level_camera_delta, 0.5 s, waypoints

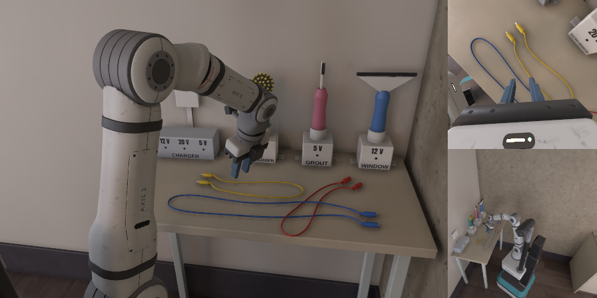R 12 551 848, -21 95 23, 76 1 65, 28. Base. Camera 648, -3 49 87, 100 6 0

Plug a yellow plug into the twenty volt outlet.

R408532621510431515500 B500500500
